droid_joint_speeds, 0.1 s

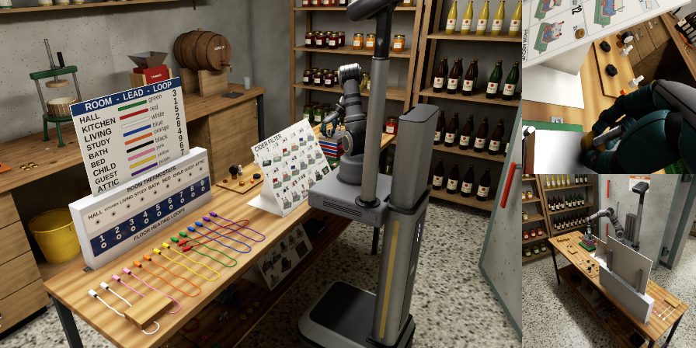R joints 38 23 -26 104 44 80 -131, 315 -252 154, 0 3 -100, 64 77 2, 12, tips 13 26 104, 21 52 105, 5 49 104. Torso joints 594. Base. Camera -506 1358 823, 55 -71 -44, -80 -60 -4

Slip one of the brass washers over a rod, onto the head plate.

[0.01, -0.01, 0.00, -0.01, -0.01, 0.02, 0.01, 1.00, -0.005, -0.044, 0.016, 0.005, 0.027, 0.009, 0.003, 0.014, 0.006, 0.000, 0.000, 0.000, 0.00]
